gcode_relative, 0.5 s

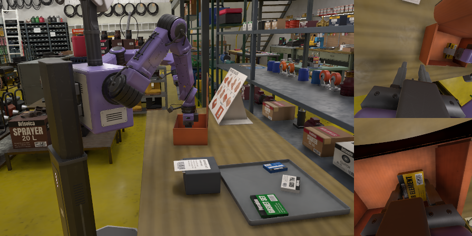R 412 -157 17, 0 0 -100, -63 -78 0, 57. L 531 72 152, -5 -29 -96, -61 -75 26, 33. Base. Camera -346 -1184 486, 54 80 -28, 82 -57 -3

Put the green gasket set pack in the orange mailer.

T1 G91 G1 X0.2 Y0.1 Z8.2 A0.0 B0.0 C0.0 S69.1
